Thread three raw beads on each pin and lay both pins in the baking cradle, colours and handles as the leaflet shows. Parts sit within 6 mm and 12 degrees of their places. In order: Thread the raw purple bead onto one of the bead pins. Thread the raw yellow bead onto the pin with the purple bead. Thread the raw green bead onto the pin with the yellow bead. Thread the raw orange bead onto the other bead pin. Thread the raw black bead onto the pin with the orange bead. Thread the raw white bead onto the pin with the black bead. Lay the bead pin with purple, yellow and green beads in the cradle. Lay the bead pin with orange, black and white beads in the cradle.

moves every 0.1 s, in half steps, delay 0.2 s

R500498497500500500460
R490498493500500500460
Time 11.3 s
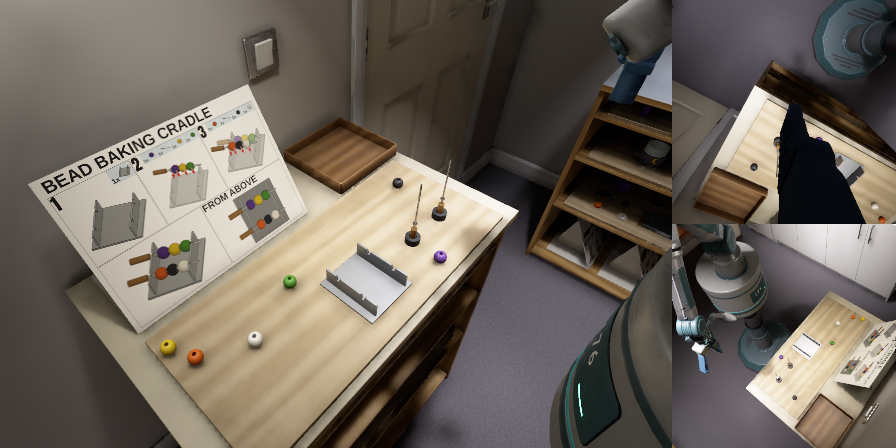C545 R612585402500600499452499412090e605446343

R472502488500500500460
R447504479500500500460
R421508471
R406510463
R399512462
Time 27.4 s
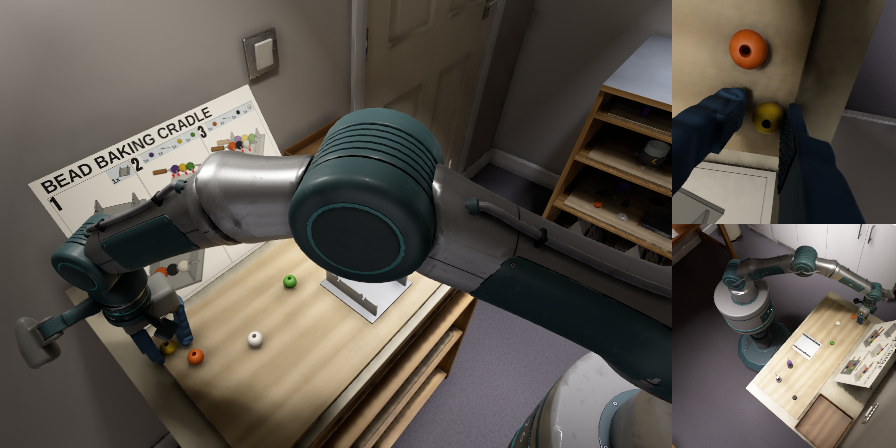C545 R426664339500600500425500434025e508554315

R506480503
R514462506
R539454520
R567454538
R584456549
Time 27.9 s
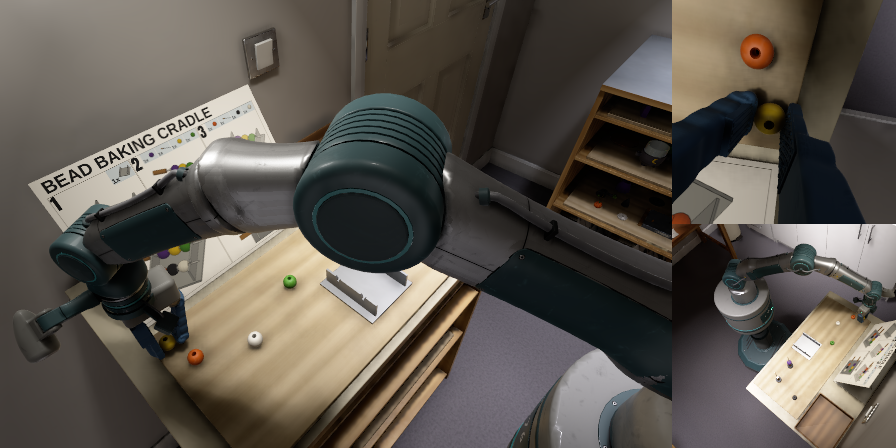C545 R428659340500600500425500434024e510551315

R590460552
R593464552
R594464551
R594464551
R593464552
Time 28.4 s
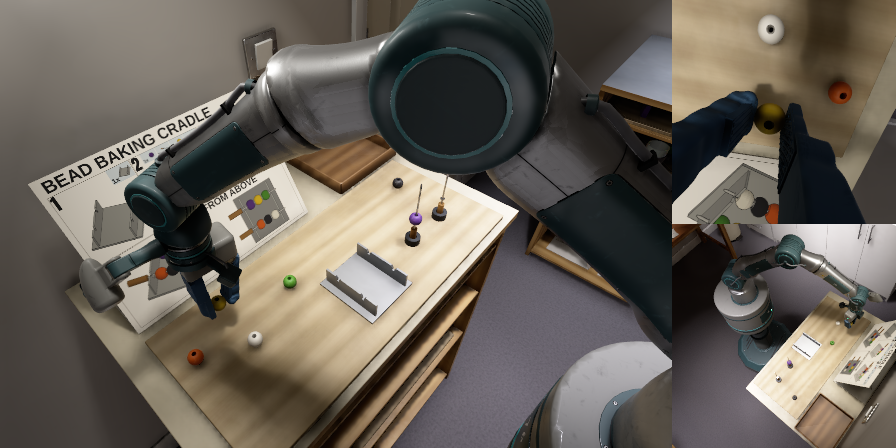C545 R451649353499600500425499434024e523532320

R593466552
R593466552
R593466552501502499500
R593466552
R593466552
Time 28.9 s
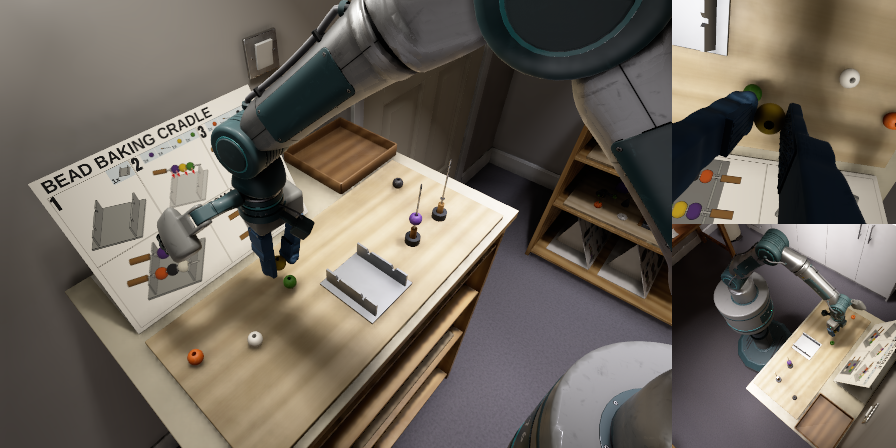C545 R476640366499600500425499434024e540518325

R593466552
R593466549
R593466549
R591466551
R593466552
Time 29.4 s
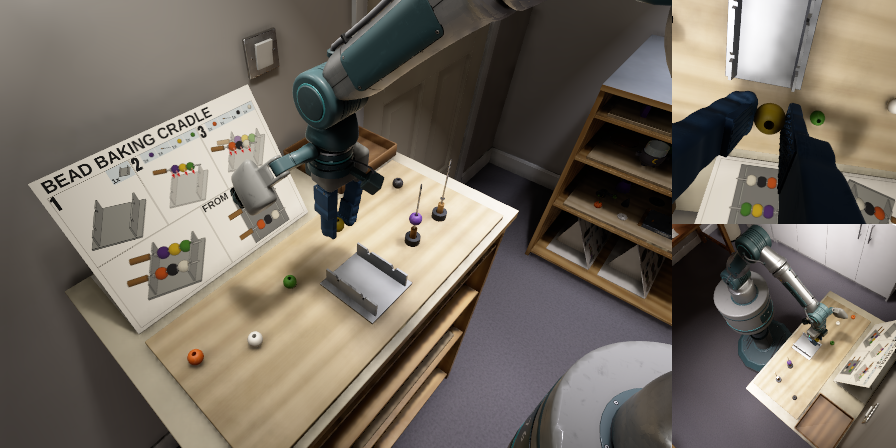C545 R501631380498600500425499434024e556509327

R593468552
R591468551
R586468548
R577472542
R559480532
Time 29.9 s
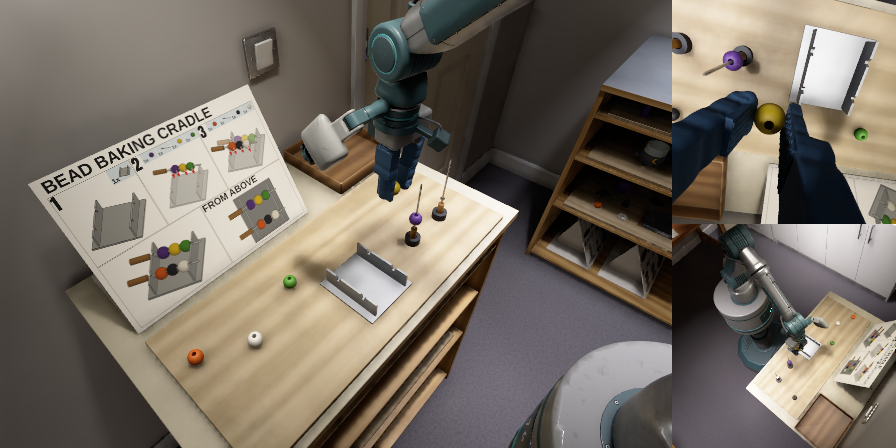C545 R525623394498600499425498434024e570504329

R541488522
R521494510
hold
hold
hold
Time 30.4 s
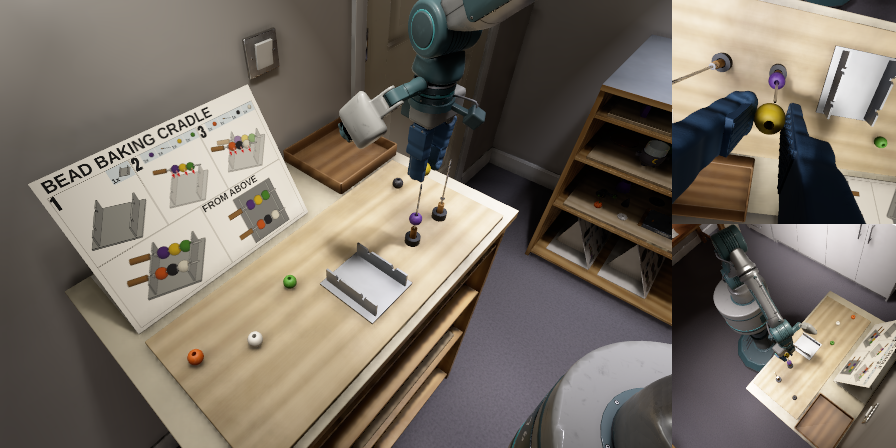C545 R537620400499600499425499434024e576502330

R503512494
R504524490
R503526492
R500522494
R500528497
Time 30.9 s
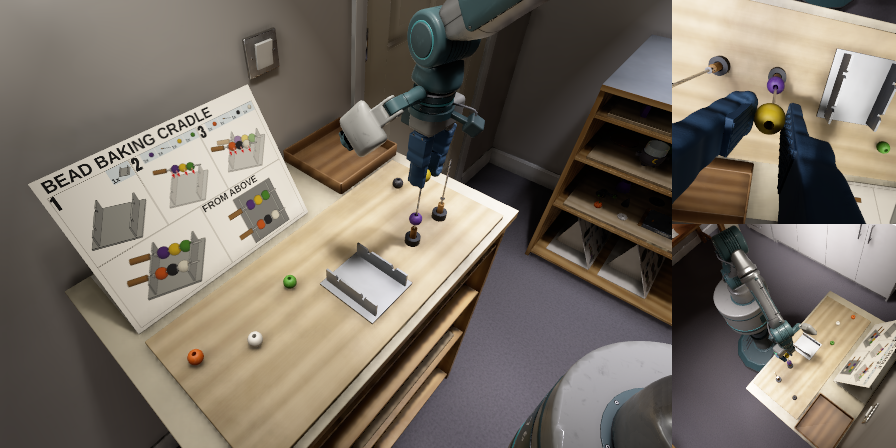C545 R537623399499600499425499434024e576503331

R501540499
R501558499
R500568497
R500558497
R501540496
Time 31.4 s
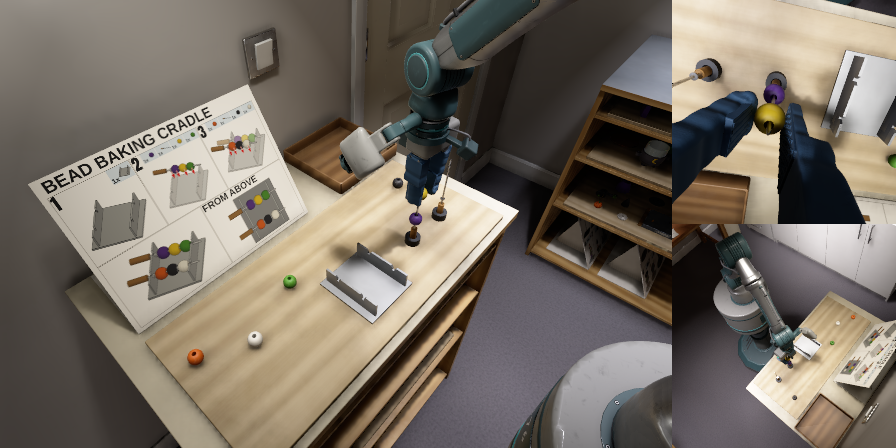C545 R537635399499600499425499434024e573506336

R503522497
R501510499500500500513
R500502497
R500498497
hold
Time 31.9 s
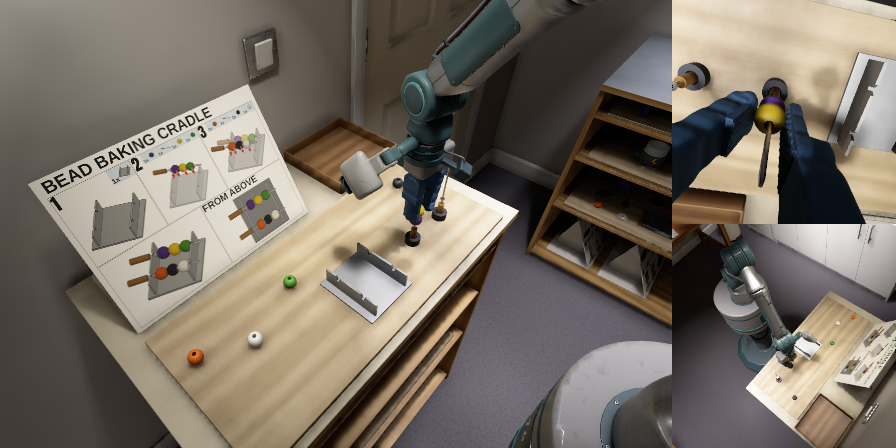C545 R537644399499600499425499434027e570510341

hold
hold
R499478496
R497456494
R496428493
R494412491
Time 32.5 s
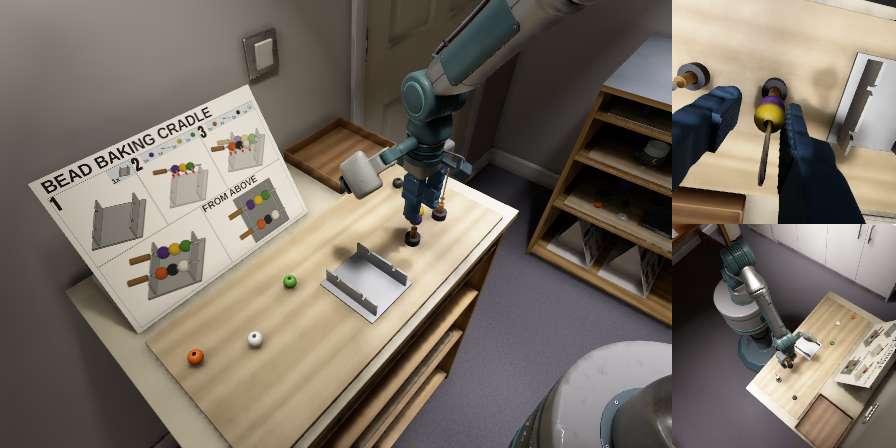C545 R537643399499600499425499434037e570510341

R480402486
R462410478
R434444467
R413484456500500500500
R406518452
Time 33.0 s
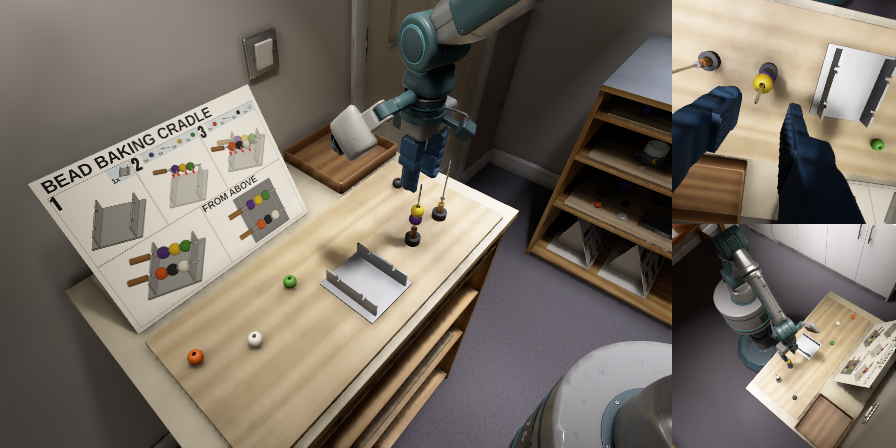C545 R532621397499600500425499434037e574502329

R409538455
R414552458
R416558456
R417560458
R417562458
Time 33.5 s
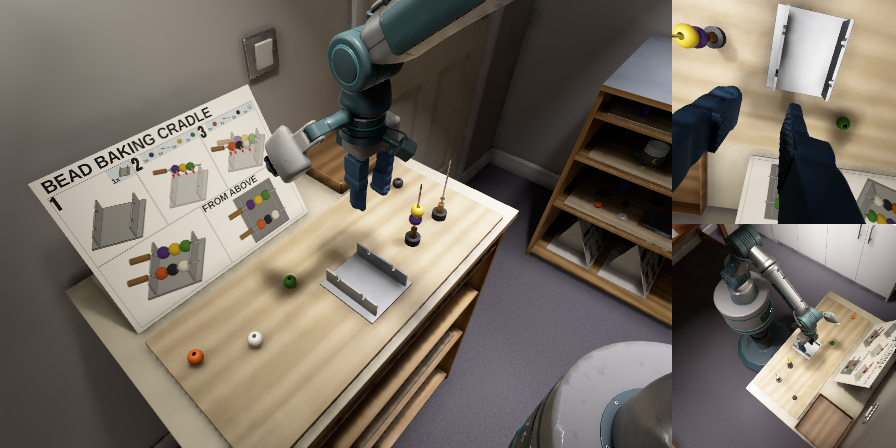C545 R509626386500600500425500434037e562506328

R416562459501500501500
R419562459
R424560462
R434556467
R452546474
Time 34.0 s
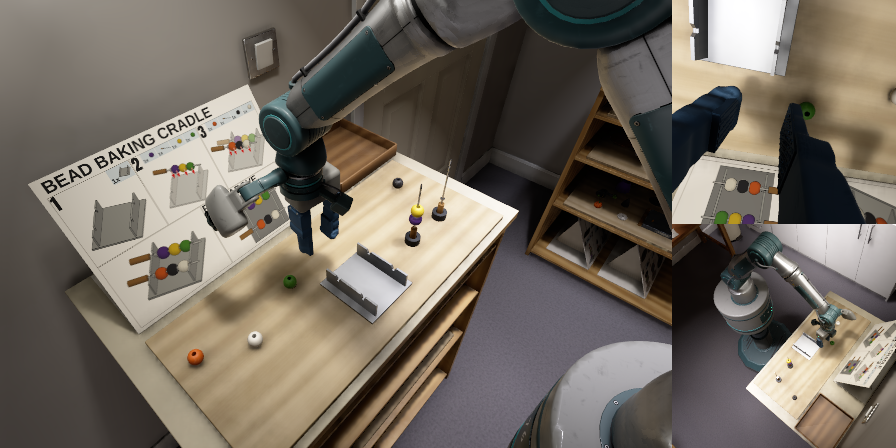C545 R486642376501600501425501434037e545517330

R471534484
R489518494
hold
R501498499
hold
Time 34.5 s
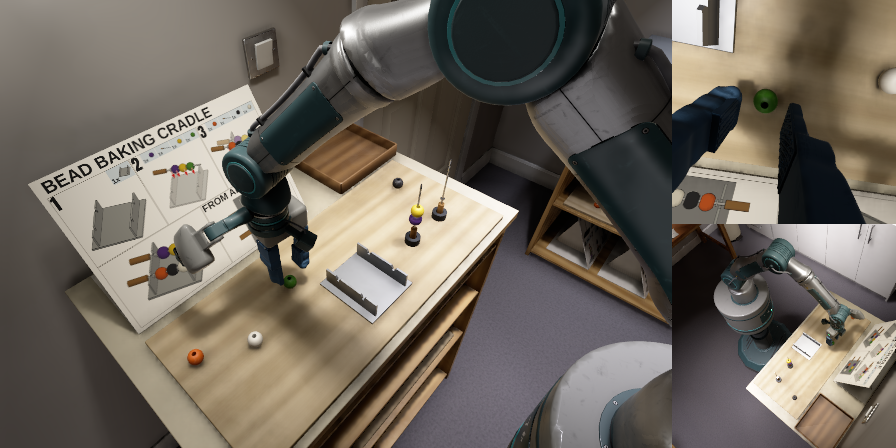C545 R474654371500600501425501434037e535526330

R501500499
R503512503
R504526504499500501500
R504534504
R503532503
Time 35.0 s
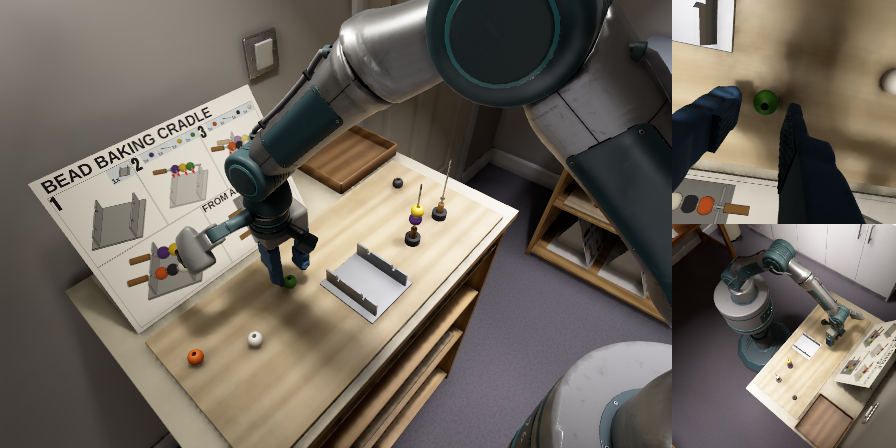C545 R474656371500600500425500434037e534526331

R504526501
R503520500
R503508500
hold
R501498499500500500486
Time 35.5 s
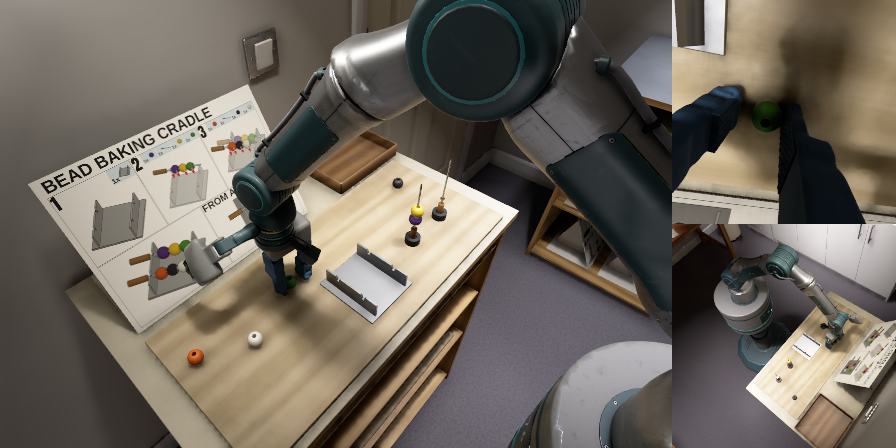C545 R475663372499600500425499434037e532531334

R501498499
hold
hold
R501494499
R504480499
R510462502
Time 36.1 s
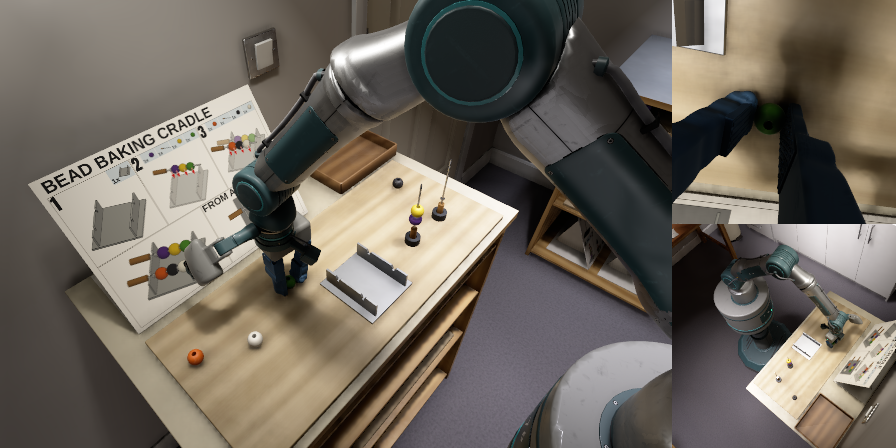C545 R475663372500600500425499434025e532531334

R532446513
R555438525
R570434532
R576434535
R579436535
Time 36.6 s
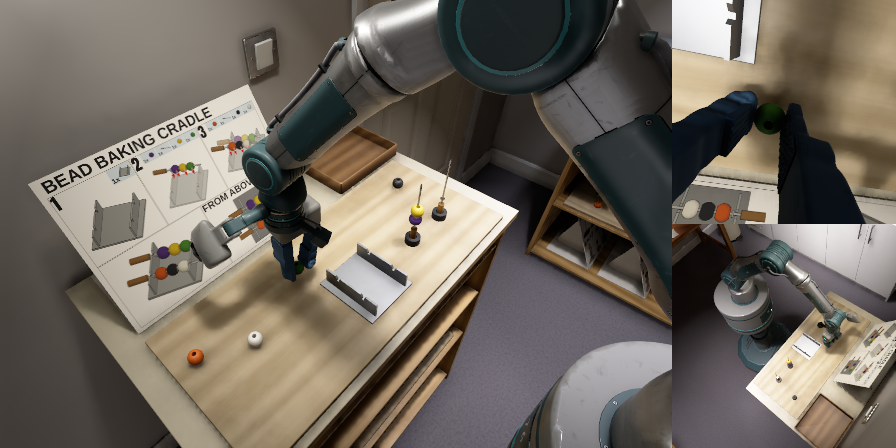C545 R481653375499600500425499434025e539523333

R580438536
R582438538
R582438538
R580438536
R580438536500504497500
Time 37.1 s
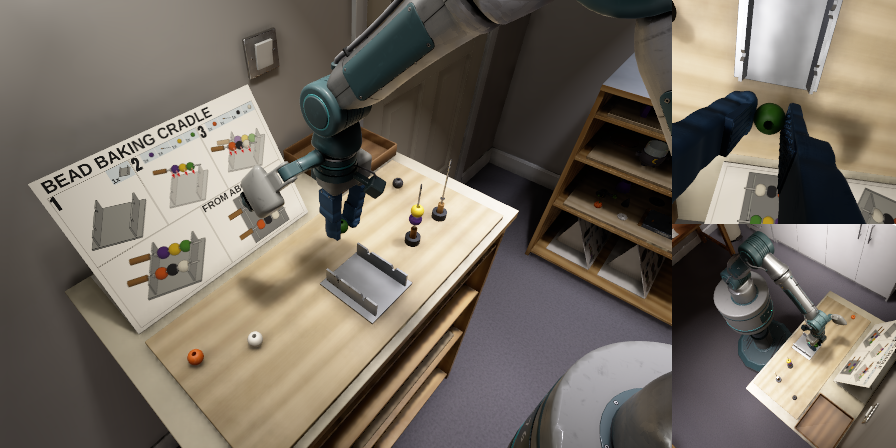C545 R502637385499600500425499434025e556511332

R583440536500512497500
R584444538501518499500
R582452538501518499500
R573464532500518497500
R552488522500512497500
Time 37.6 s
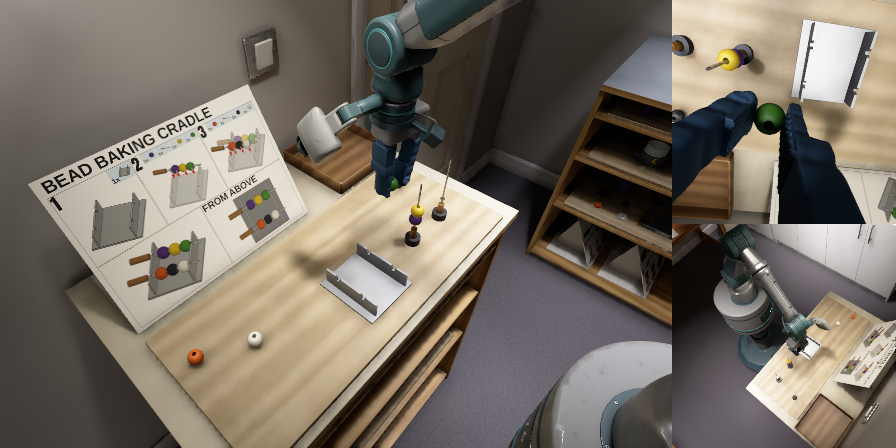C545 R524621395499600500420499440025e571503329

R530508513500508497500
R513510504
hold
R503496497
hold
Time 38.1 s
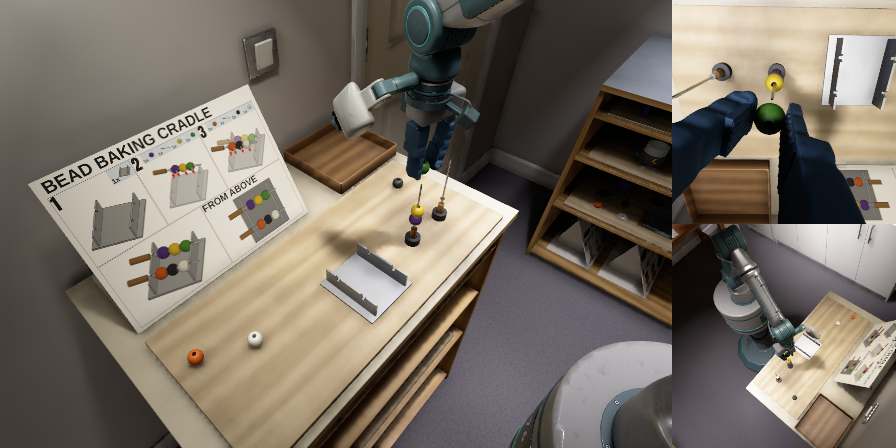C545 R536619401500600499414499449025e576502330

hold
hold
R503512494
R506526492
R504530493
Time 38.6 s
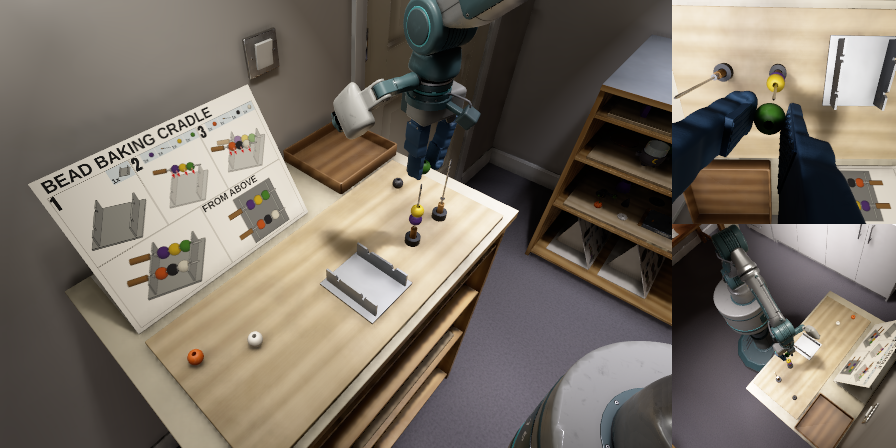C545 R536619401500600500414500449025e576502330

R501524496
R500522497501500501500
R501526496
R501540496
R500550497
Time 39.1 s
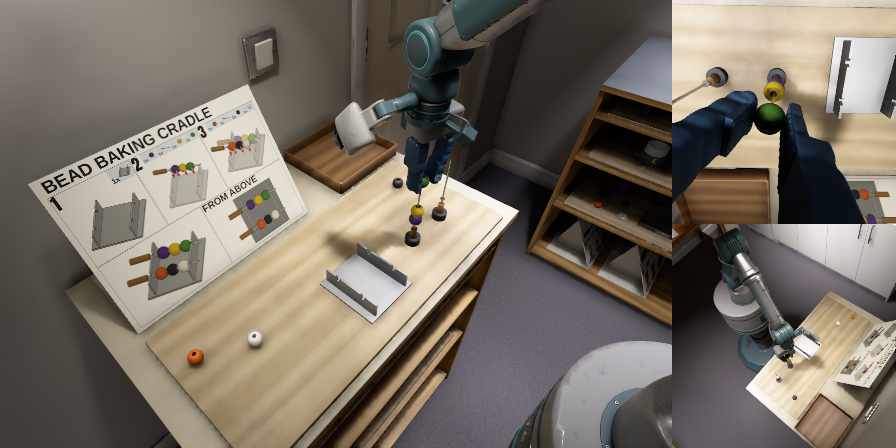C545 R537627400500600500414500448025e574504333

R499544499
R501532499
R501518496
R501508496500500500513
hold
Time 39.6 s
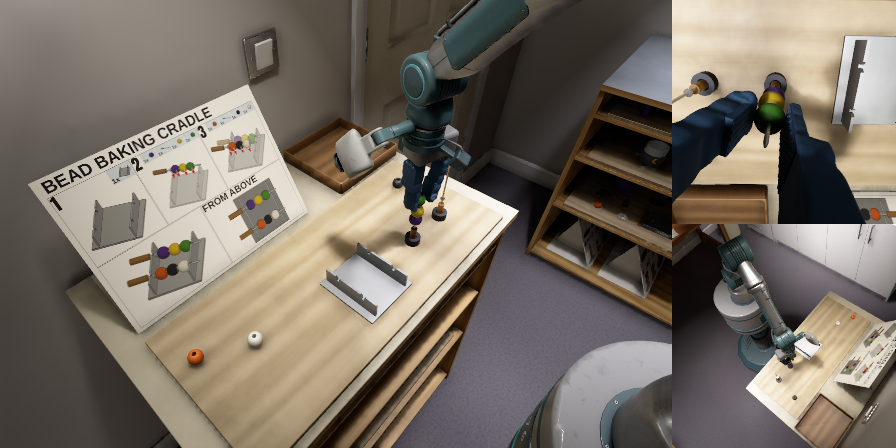C545 R537638400500600500414500448025e571508338

R501498499
hold
hold
hold
R499480496
R496458493
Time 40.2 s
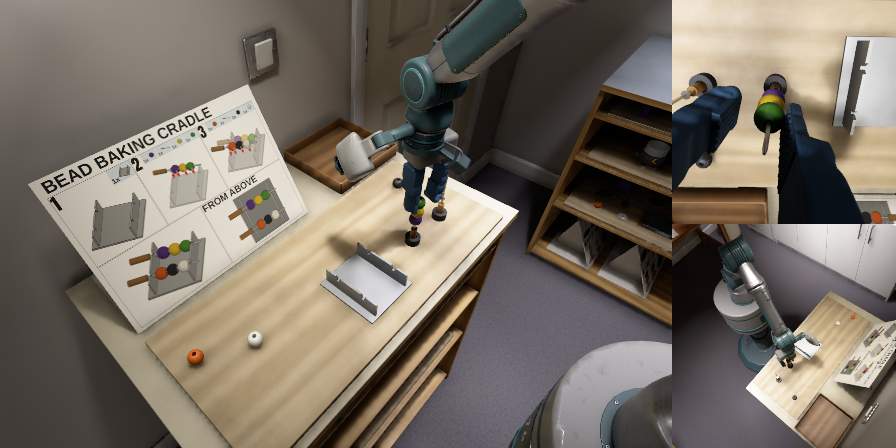C545 R537639400500600500414500448038e571508339

R496432493
R492418491
R473416478
R452426463
R431452450
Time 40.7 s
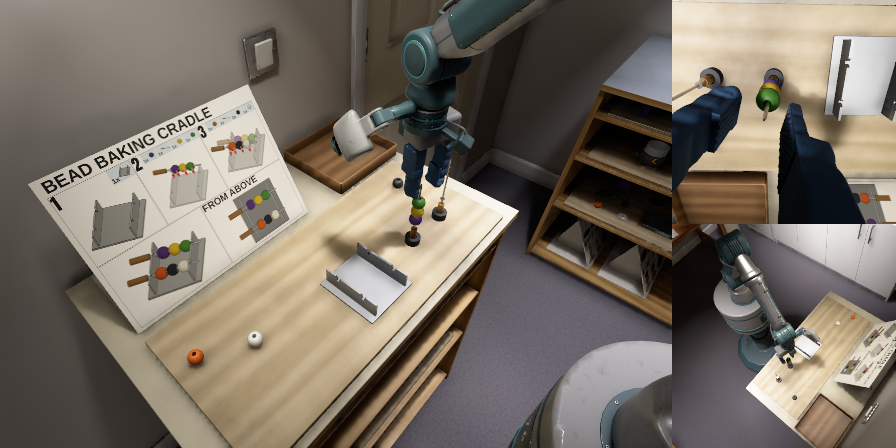C545 R536626399500600500414500449038e574504332

R419482442
R416506439
R416520439
R416528439
R417532441
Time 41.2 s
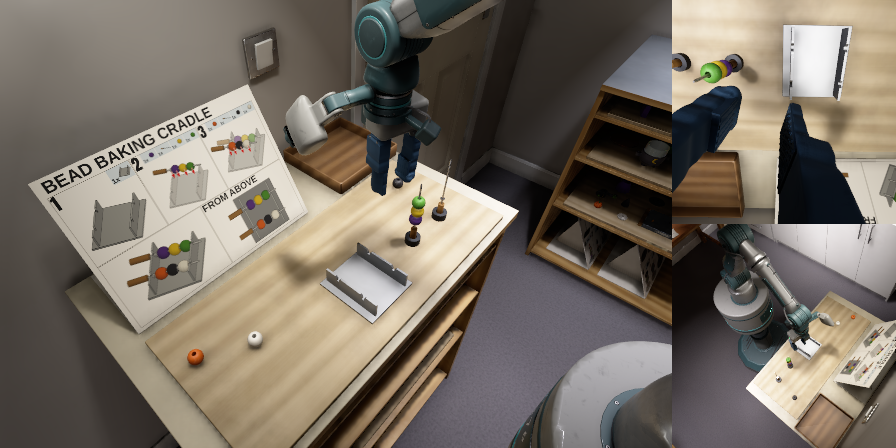C545 R517617387501600500414501448038e569502324

R419534442
R419534442
R419534442500508503500
R419536442500516503500
R419536442500520503500
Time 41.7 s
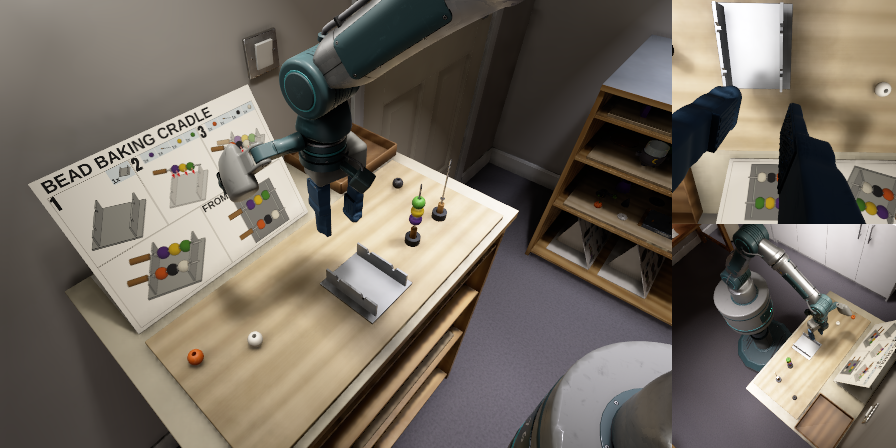C545 R494626372501600500414501449038e556507323

R419534442499522501500
R420534444499524501500
R420536444500526503500
R420536444500526503500
R420534444500524503500
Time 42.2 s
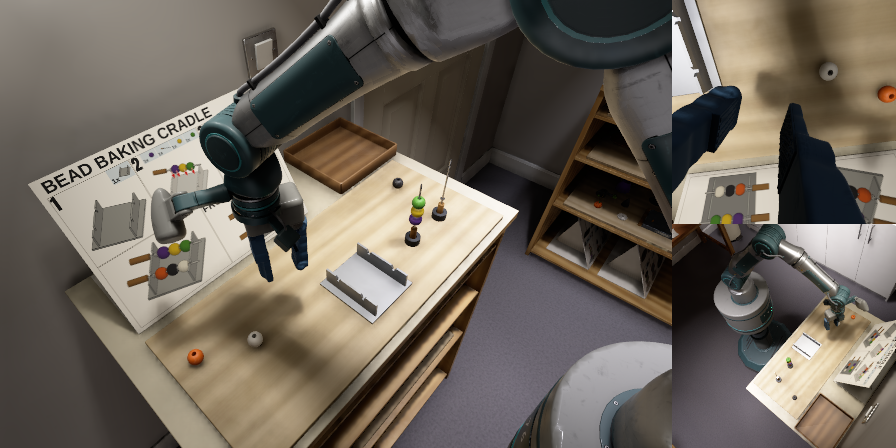C545 R472636357501600500406501465038e540515320

R419536445500524503500
R422536445500524503500
R427536448499522501500
R437534455499520501500
R454530470500512503500
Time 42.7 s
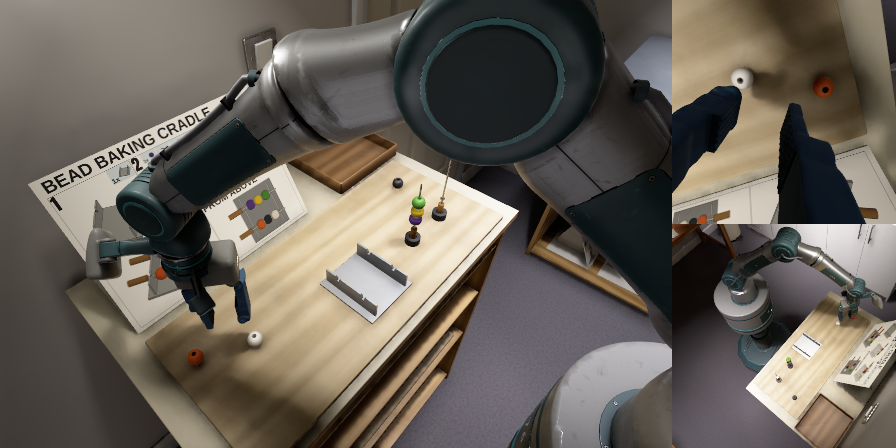C545 R450646343501600501401501488038e525528315

R472524480500504503500
R487512490
hold
hold
hold
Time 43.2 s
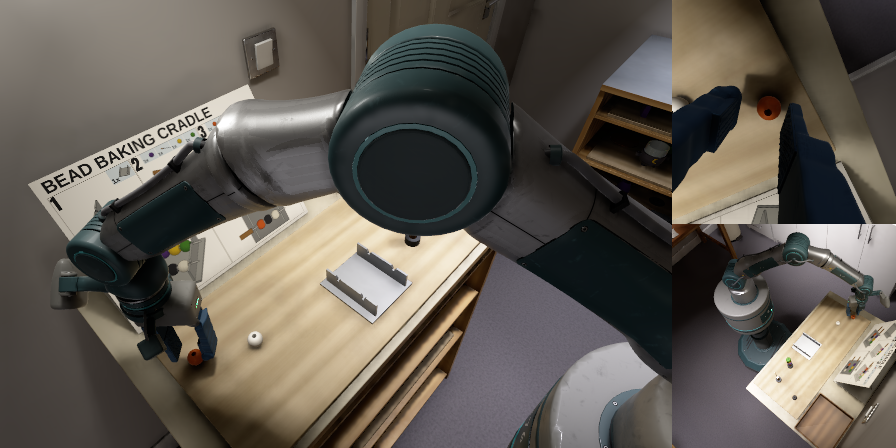C545 R438654335501600500400501498038e516538312

hold
hold
R503496503
R506496506
hold
hold
